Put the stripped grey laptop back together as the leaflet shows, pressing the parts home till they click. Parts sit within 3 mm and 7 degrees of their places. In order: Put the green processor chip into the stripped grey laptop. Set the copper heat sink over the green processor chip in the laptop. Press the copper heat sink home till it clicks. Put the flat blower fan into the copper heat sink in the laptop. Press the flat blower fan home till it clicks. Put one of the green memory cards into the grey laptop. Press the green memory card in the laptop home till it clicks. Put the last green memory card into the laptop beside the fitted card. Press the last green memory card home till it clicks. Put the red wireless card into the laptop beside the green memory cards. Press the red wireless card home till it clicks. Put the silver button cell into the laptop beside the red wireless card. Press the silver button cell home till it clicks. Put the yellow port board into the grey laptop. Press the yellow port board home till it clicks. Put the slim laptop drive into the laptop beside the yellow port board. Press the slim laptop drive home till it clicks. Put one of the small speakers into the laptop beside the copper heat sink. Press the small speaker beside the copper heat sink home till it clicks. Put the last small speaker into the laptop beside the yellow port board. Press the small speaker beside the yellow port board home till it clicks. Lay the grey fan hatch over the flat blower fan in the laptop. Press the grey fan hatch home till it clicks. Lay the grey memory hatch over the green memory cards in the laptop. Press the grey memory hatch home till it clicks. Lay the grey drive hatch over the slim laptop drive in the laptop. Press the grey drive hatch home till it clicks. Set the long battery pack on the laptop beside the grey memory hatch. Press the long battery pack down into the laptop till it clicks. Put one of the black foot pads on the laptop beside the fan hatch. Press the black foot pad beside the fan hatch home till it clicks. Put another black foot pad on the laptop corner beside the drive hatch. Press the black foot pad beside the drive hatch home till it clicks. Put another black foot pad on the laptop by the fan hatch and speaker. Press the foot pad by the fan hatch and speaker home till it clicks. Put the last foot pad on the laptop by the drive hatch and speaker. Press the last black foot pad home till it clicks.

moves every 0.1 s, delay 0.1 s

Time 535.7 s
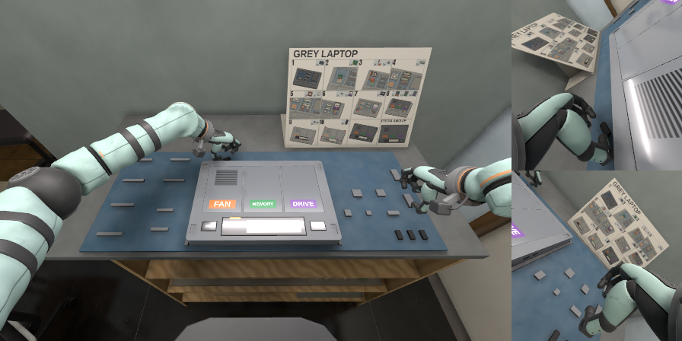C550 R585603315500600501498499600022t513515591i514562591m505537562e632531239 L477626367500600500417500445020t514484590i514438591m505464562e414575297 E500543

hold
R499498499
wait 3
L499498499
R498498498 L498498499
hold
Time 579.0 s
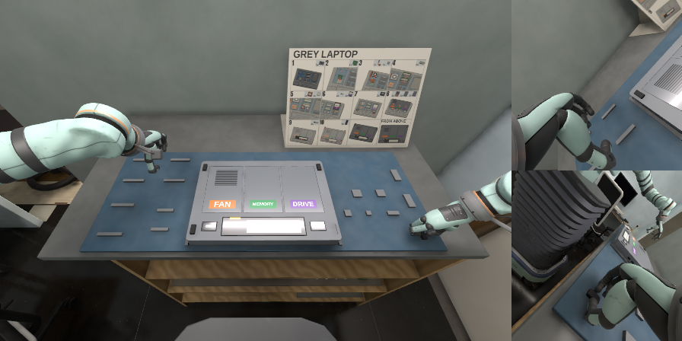C550 R603630305500600500400500500005t514527590i515552592m505537562e634558241 L439603343500600500497500400032t513491592i513430592m505464562e379554274 E500543

Rt500501500i501495500
Ri500499500
Rt500500499i500498498m500500499
Rt501502498i501497497m500500497
hold
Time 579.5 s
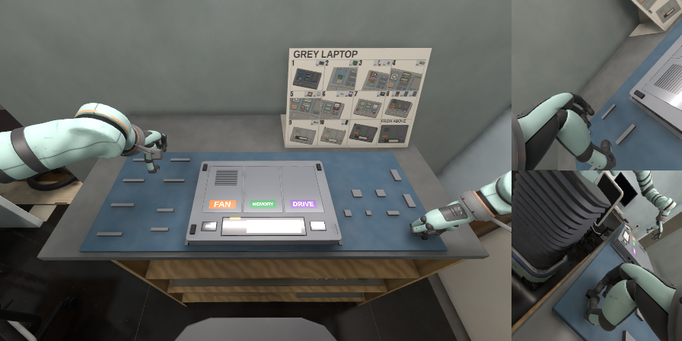C550 R603630305500600500400500500004t514527590i515549592m505537562e634558241 L439603343500600500497500400032t513491592i513430592m505464562e379554274 E500543

R500497499t501504499i501496499m500500497
R500494499m500500497
R495490498
R488485498500500501500m500500497
R477482499501500502500i500496498
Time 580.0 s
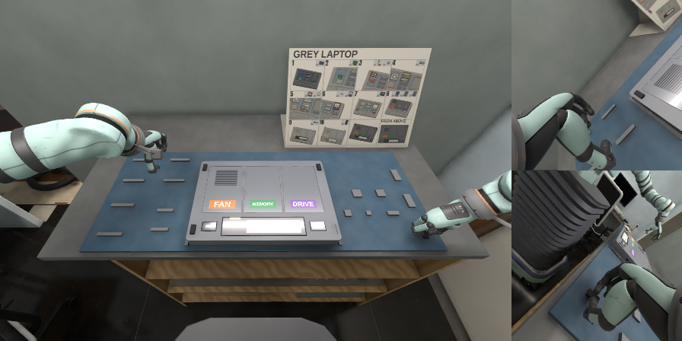C550 R601627305500600500400500500003t515527590i516548592m505537557e634556241 L439603343500600500497500400032t513491592i513430592m505464562e379554274 E500543

R463483500502500504500
R454485499503500505500m500500498
R451487499504500505500
R450489499503500505500
R449491499503500505500
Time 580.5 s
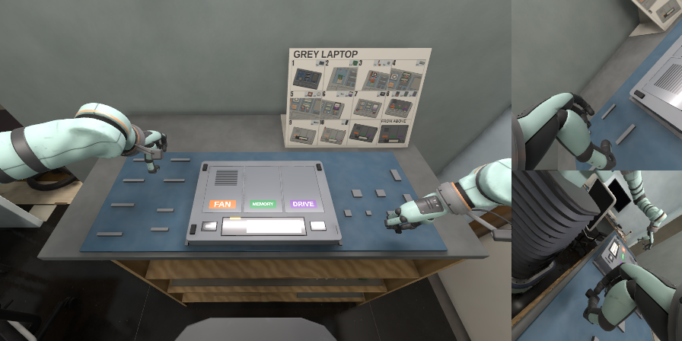C550 R579619305493600505400493500003t515527590i515548592m506537554e634555242 L439603343500600500497500400032t513491592i513430592m505464562e379554274 E500543

R448492500503500505500
R448494500503500505500
R453496499503500505500e492519519
R461498499503501505500
R472501499
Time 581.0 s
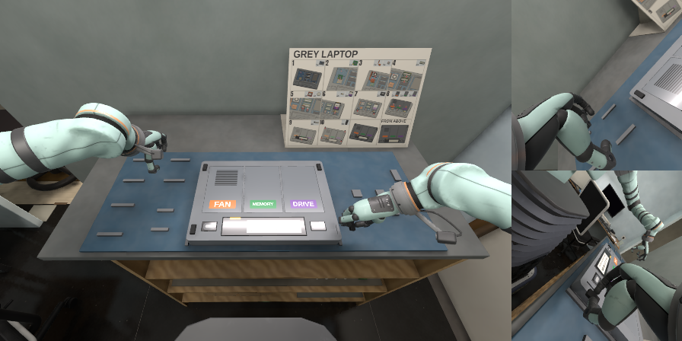C550 R552616305485598510401485499003t515527590i515548592m506537554e631564250 L439603343500600500497500400032t513491592i513430592m505464562e379554274 E500543

R483504498502500502500
R492504499
R498503499
hold
R500500499
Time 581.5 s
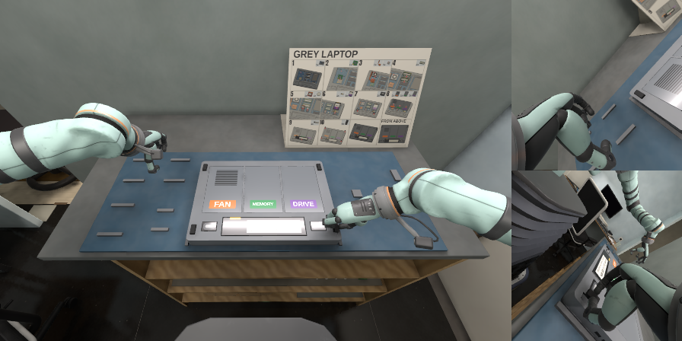C550 R545619305483598512402483499003t515527590i515548592m506537554e629570254 L439603343500600500497500400032t513491592i513430592m505464562e379554274 E500543

hold
hold
hold
R499499500499497497500
R499499501499495494500
R500500501500496495500
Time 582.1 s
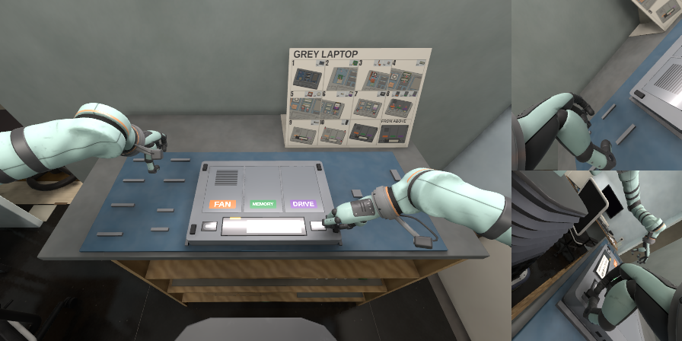C550 R545619305484598511401484497003t515527590i515548592m506537554e628570255 L439603343500600500497500400032t513491592i513430592m505464562e379554275 E500543

R500501499
R500501499
R500502499
R500501498
hold
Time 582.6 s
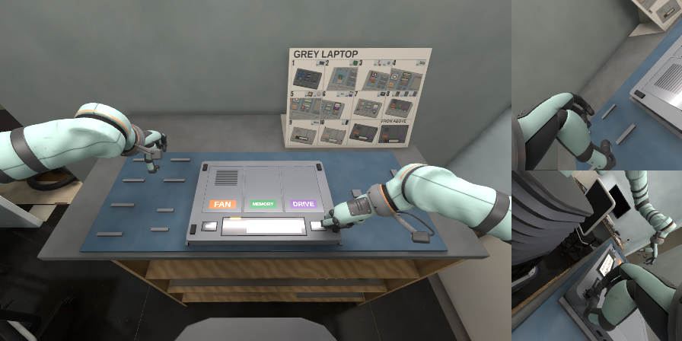C550 R546620306488599511401489494003t515527590i515548592m506537554e627570257 L439603343500600500497500400032t513491592i513430592m505464562e379554274 E500543

R501498498499500500500
R501499498498500499500
R500500499495500493500
R499500500492499488500
R498499501493499489500
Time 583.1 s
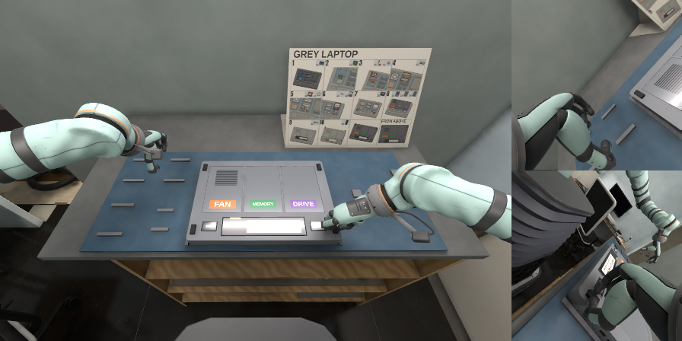C550 R546621305493600506400493494003t515527590i515548592m506537554e627570259 L439603343500600500497500400032t513491592i513430592m505464562e379554274 E500543

R498499500495500492500
R499499500497500495500
hold
Rt499504498
hold
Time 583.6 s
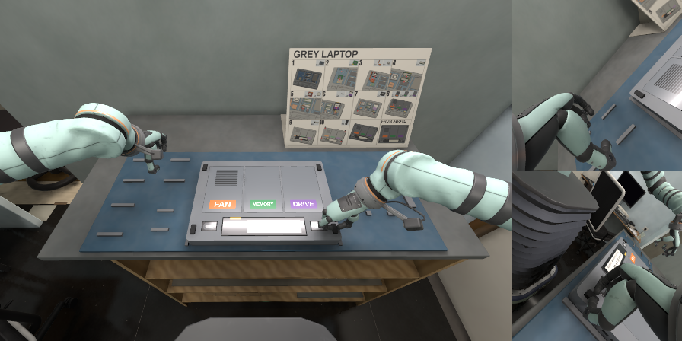C550 R546621305506600498400506494003t516527591i515547592m506537554e624568266 L439603343500600500497500400032t513491592i513430592m505464562e379554274 E500543

hold
hold
Rt499502499i500498499
R500500499t500500501i500499500
Rt500499500i500501500
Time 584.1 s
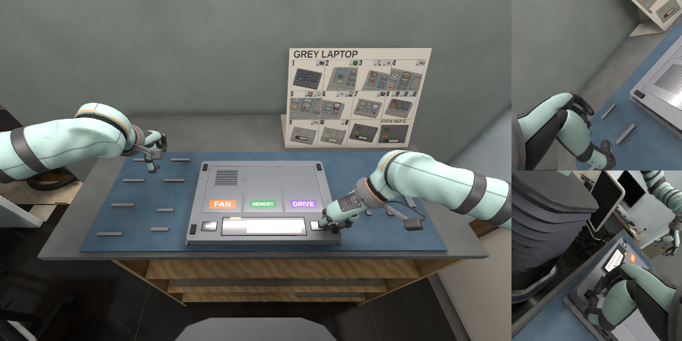C550 R546621305506600498400506494003t515527590i515547592m506537554e624568266 L439603343500600500497500400032t513491592i513430592m505464562e379554274 E500543

Rt500498500i500502500
Rt500497500i499503500
Rt500496500i499504500
R500497499501500502500i499505500m500500501
R500494499501500503500t500499500m500499504
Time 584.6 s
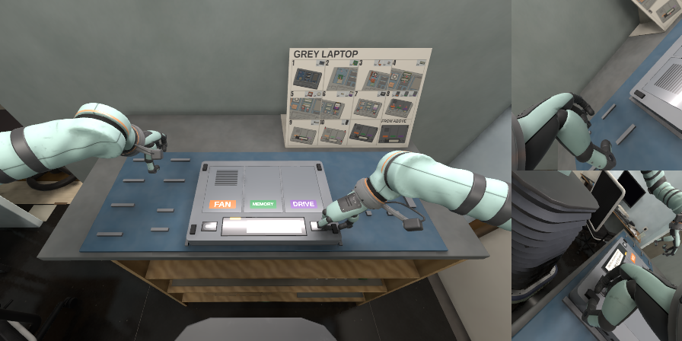C550 R546621305505600498400505494008t515523590i515551592m506537554e624568266 L439603343500600500497500400032t513491592i513430592m505464562e379554274 E500543

R500493498501500503500t500501500i500503500m500500505
R500493499501500503500m500500505
R500495499i500501500m500500504
R500498499500500501500m500500503
hold
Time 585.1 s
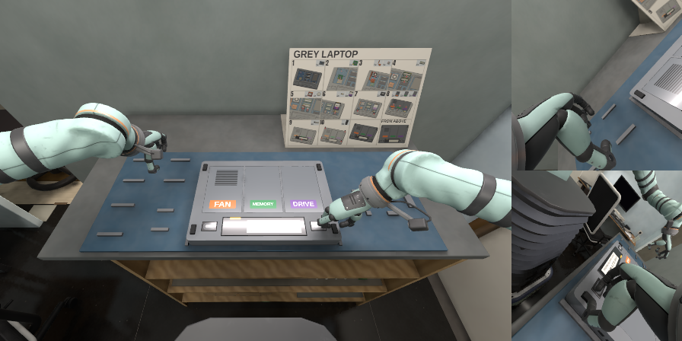C550 R546619305501600500400501494009t515524590i515555592m506536561e625567264 L439603343500600500497500400032t513491592i513430592m505464562e379554274 E500543

Rm500500501
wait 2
R494499498500500503500
R489500497500500506500
R492501497
R497502499
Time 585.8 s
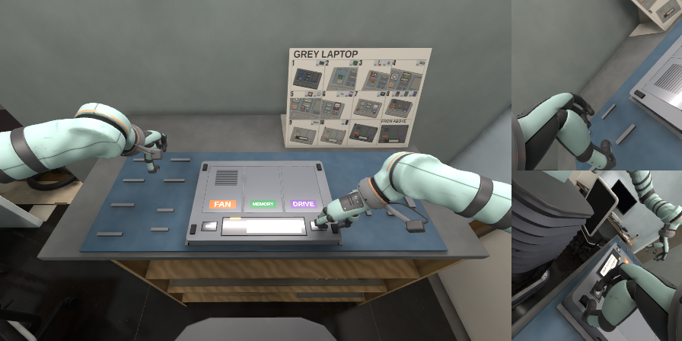C550 R543619305496600499400496494009t515524590i515555592m506536562e625569264 L439603343500600500497500400032t513491592i513430592m505464562e379554274 E500543

R499506499
R500509499
R500510498
R499512499t500499503
R499511499500500501500t500498503
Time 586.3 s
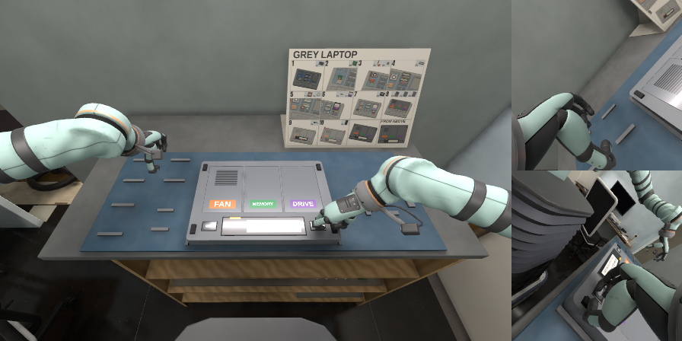C550 R543621305495600500400495494008t514525587i515555592m506536562e624571265 L439603343500600500497500400032t513491592i513430592m505464562e379555275 E500543

R498509499t500498505
R497503500t500497506
R497496500
R498488499t500496506
R499482499t500497504
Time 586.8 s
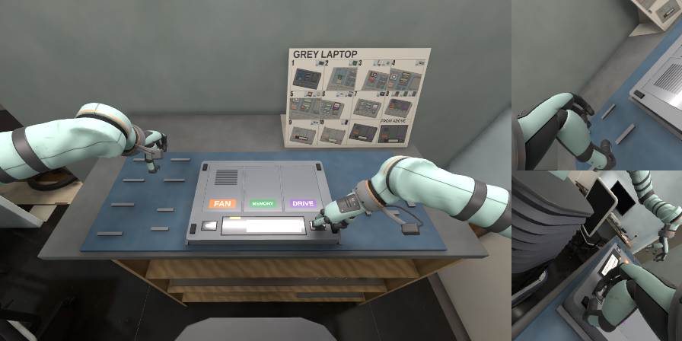C550 R542621305495600500400495494008t515525590i515555592m506536562e624571264 L439603343500600500497500400032t513491592i513430592m505464562e379555275 E500543

R500485498t500499500
Rt500502498
hold
hold
hold
